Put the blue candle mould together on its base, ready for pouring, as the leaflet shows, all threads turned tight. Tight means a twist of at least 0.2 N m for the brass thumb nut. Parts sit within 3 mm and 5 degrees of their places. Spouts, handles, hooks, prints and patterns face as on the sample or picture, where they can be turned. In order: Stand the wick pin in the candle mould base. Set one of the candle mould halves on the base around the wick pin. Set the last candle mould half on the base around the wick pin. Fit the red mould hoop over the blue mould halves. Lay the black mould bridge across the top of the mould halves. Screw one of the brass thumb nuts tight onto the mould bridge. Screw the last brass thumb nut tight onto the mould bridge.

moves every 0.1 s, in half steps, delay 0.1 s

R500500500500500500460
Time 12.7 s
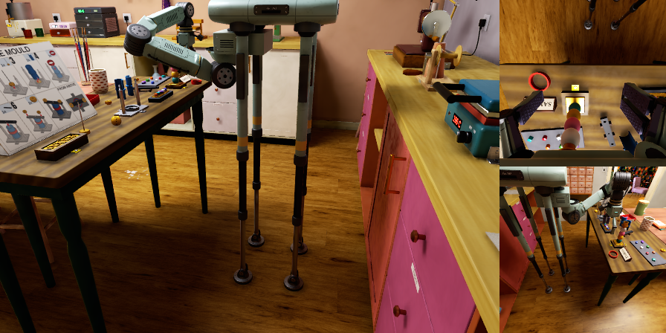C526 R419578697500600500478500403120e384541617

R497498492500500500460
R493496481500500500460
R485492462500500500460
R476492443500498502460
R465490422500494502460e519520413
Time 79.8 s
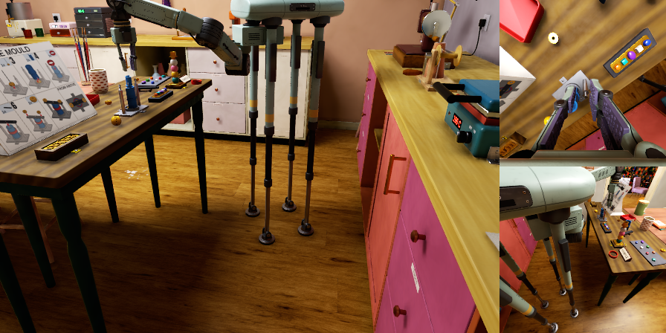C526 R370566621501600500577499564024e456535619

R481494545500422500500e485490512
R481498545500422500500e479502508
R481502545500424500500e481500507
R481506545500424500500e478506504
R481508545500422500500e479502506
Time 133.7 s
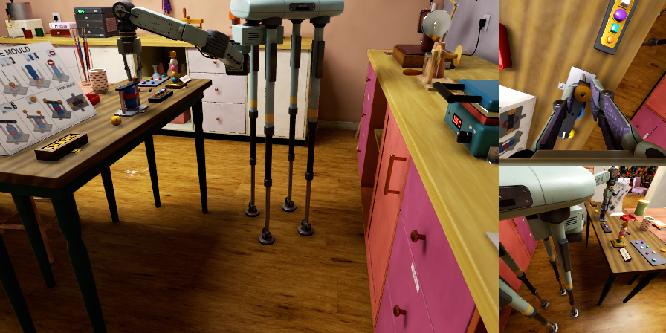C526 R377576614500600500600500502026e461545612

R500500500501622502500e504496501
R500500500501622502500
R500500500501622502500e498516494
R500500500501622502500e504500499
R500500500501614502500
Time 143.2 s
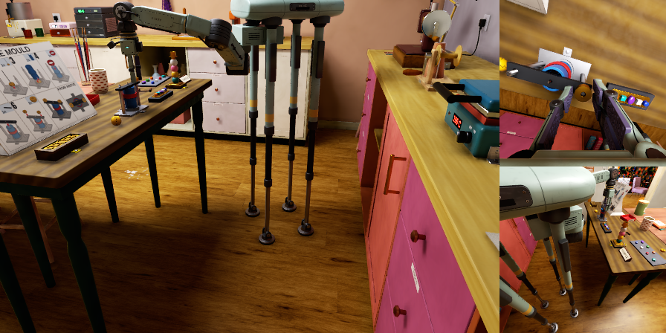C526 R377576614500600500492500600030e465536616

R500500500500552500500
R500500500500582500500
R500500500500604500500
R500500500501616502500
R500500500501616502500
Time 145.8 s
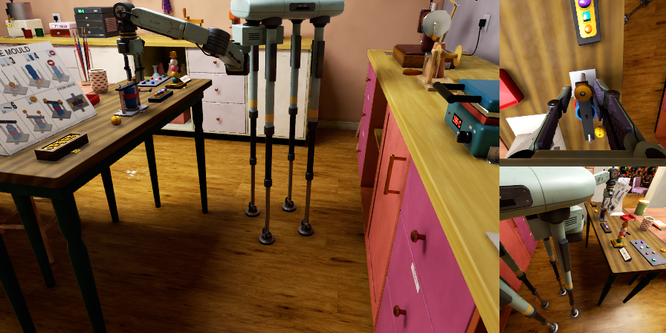C526 R377576614500600500597500474038e463543613

R500498500500374500500
R500498500502374499500e507480509
R500500500500384500462e502496501
R500500500500426500500
R500502500500476500500
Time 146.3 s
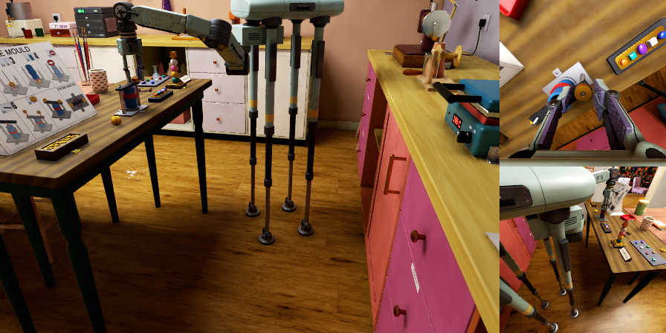C526 R377576614500600500568500573038e464537616

R500500500500522500500
R500500500500556500500
R500500500500588500500
R500500500500612500500
R500500500500622500500
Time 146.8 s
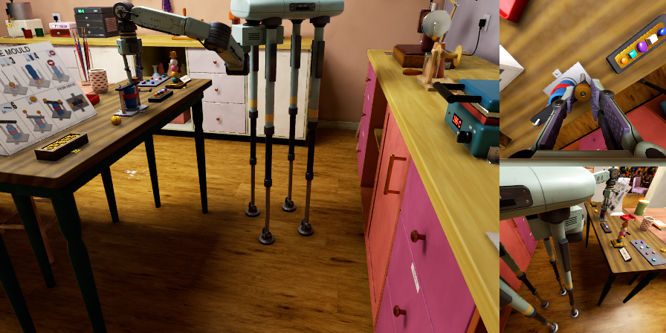C526 R377576614500600500583500556026e464540614

R500500500501626502500
R502500499501622502500
R502500499501626502500e499508496
R502500499501624502500e504496501
R502500499500618500500
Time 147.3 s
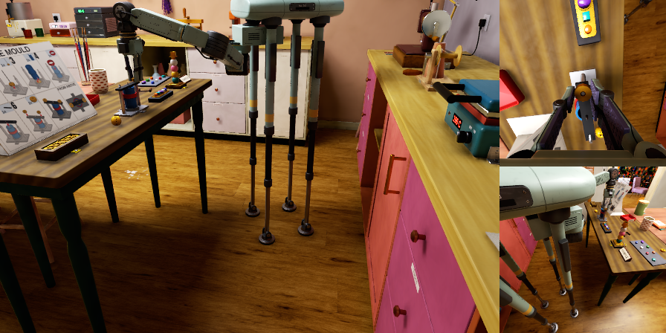C526 R376576614500600500588500453026e462546612

R502500499500578500500
R500500500500488500500
hold
hold
hold
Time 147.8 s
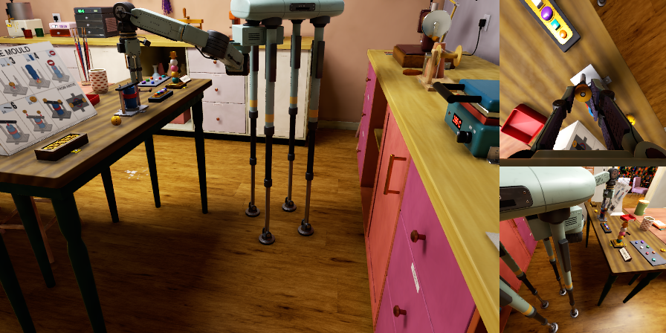C526 R377576615500600500564500424026e462546612

hold
R499500498500510500500
R499500498500524500500
R499500498500534500500
R500500500501536502500
R499500498501536502500
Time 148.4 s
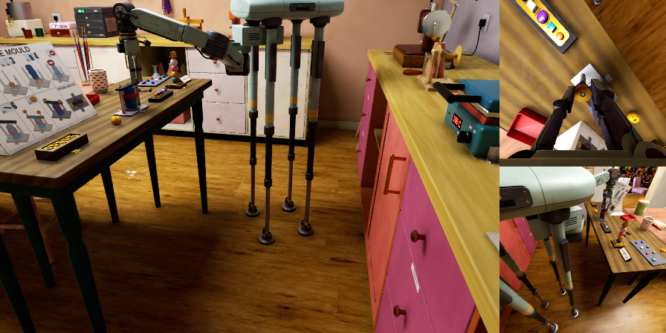C526 R377576615501600500555500416026e461547612

R499500498500534500500
R498500499498522501500
hold
hold
R500500500500500500500
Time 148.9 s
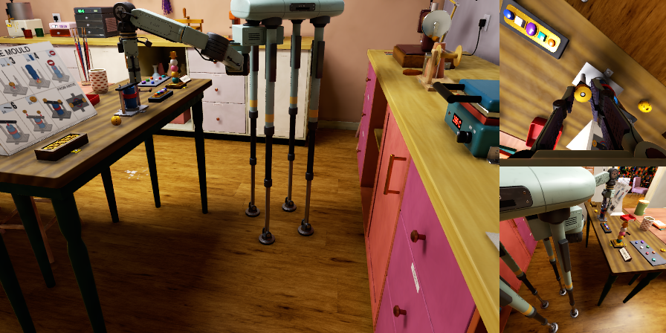C526 R377576615500600500537500407026e461548611

hold
hold
hold
R500500500500500500517
hold
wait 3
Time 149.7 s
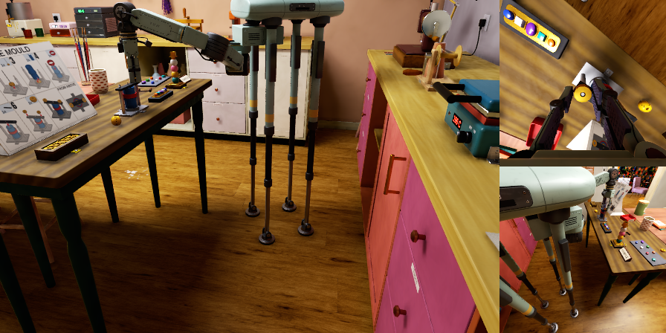C526 R377576615500600500537500407037e461548611

hold
hold
R500490500500502500500
R498478501
R497470503500502500500
R496470509500500500503
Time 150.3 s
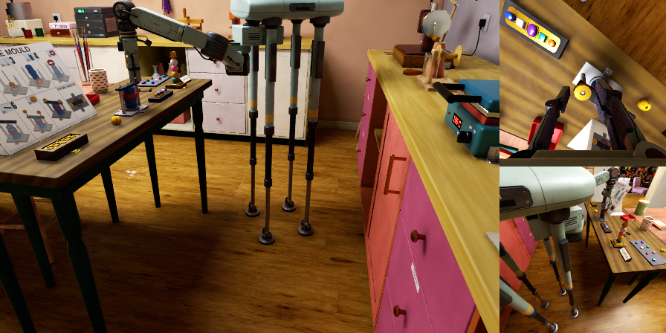C526 R377574615500600500536500407043e461547612

R494468524500496500500
R487462545500492500500
R480458570500482500500
R473458588500468500500
R471472599500450500500
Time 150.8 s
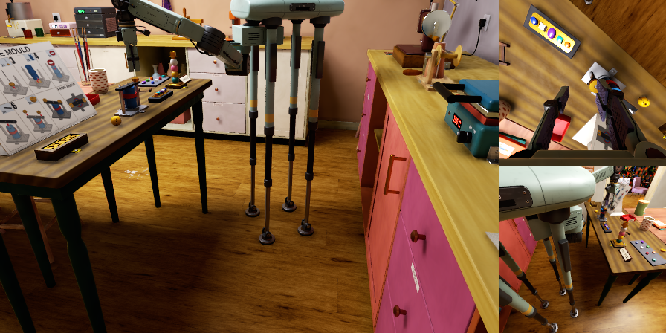C526 R374565623500600500542500409046e456541615

R468488602500436500500
R469504598502428499500
R470514595502424499500
R473522588502422499500e465490522
R472526587500422500500e460498521
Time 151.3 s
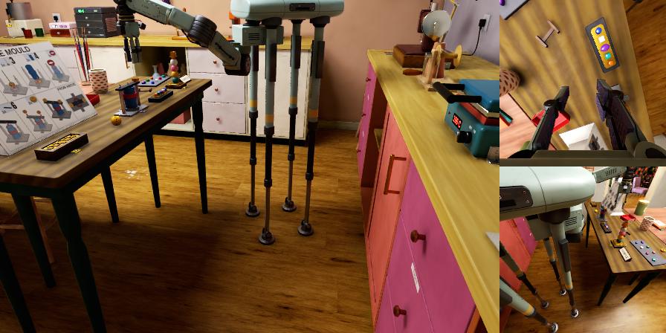C526 R366563649500600500583500445046e447533623

R470530585500422500500e453512517
R471530585500424500500e454510521
R471532585502422501500e453508523
R471530585502422501500e451510526
R470528587501420502500e446514531
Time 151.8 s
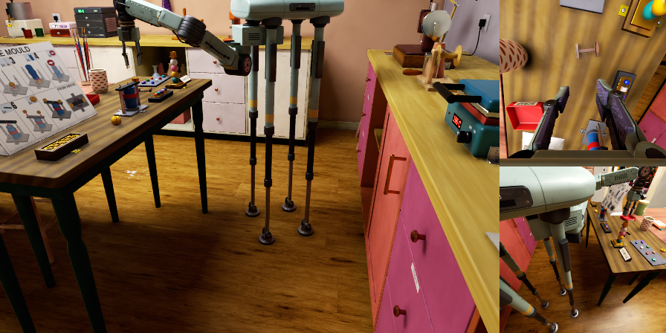C526 R359570670500600500600500509046e436534629

R470526585500422500500e444516536
R470524585500422500500e447506542
R470520585502424499500e444512545
R469518590500422500500e445510550
R470518587500424500500e453502555
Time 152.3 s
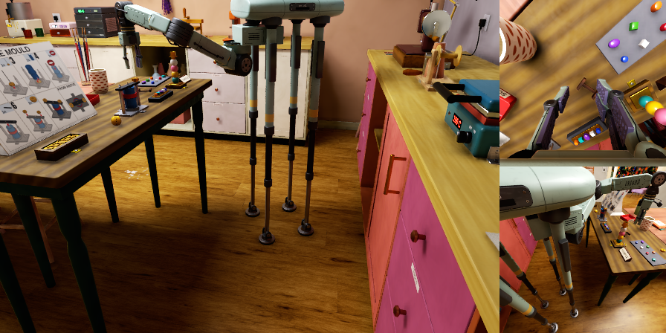C526 R351577693500600500571500571046e421537639

R468518594501422502500e447510562
R466520596501426502500e446516567
R464524603500436500500e447512579
R464526610500446500500
R465528607501464502500
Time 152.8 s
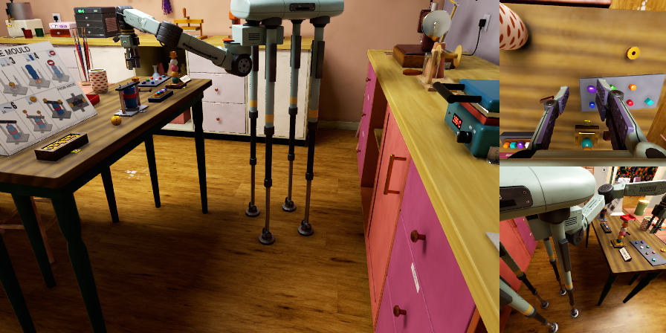C526 R343582717500600500514500599046e407539656

R466528601501480502500
R470526587501492502500
R476520571
R483516552
R487516535
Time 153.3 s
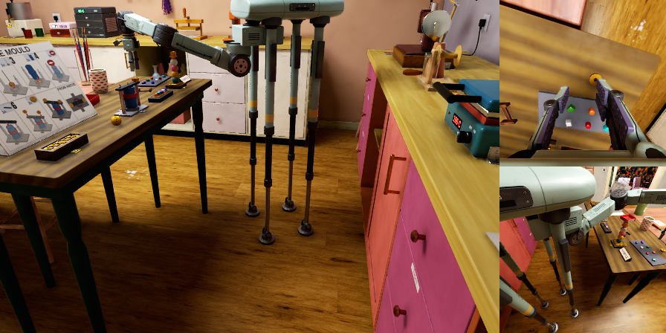C526 R335588741500600500496500600046e398543678

R492516517
R497516505
R500512500
hold
R500502500
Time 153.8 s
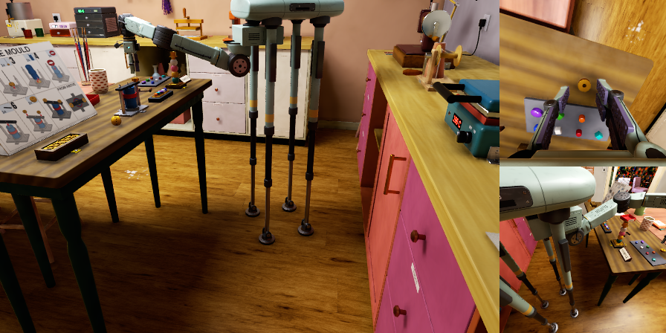C526 R333592746499600500496500600046e396545682

hold
hold
R502506501500496500500
R502512501500492500500
R503518503499484498500
R503520503499480498500
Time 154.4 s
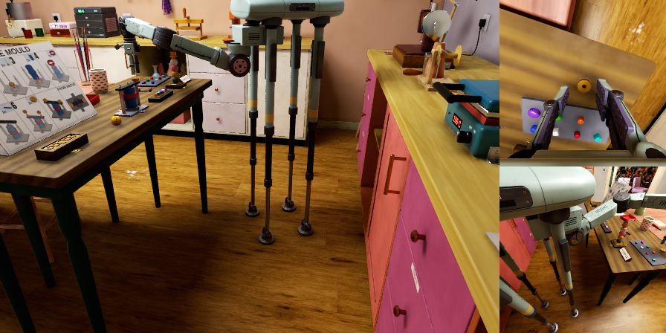C526 R334594746499600500493500600046e396546681

R503520503500478500500
R502520501500480500500
R502524501500486500500
R501528502
R500526500500498500500
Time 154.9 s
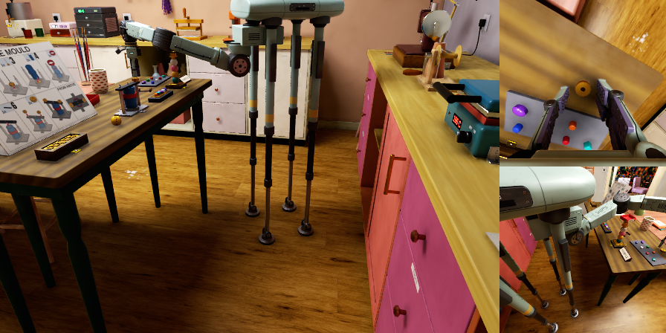C526 R334600747500600500477500597046e396547681

R500522500
hold
R500506500
hold
R500500500500500500460
R500498500500500500460
